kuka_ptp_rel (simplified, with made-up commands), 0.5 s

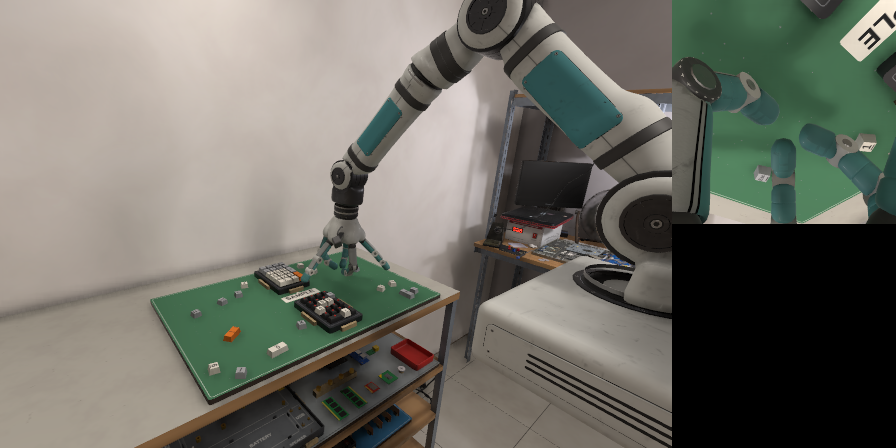R joints -8 37 101 -1 38 21, 613 71 56, 6 -1 -100, 98 -21 6, 22, tips 0 -19 133, 112 -37 129, 11 15 132, -11 15 133, -113 -37 129. Torso joints 698. Base. Camera -27 583 415, 76 -58 -27, -60 -80 4

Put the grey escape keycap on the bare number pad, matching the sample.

PTP_REL {A1 9.51, A2 8.10, A3 -13.59, A4 1.56, A5 8.30, A6 0.90}
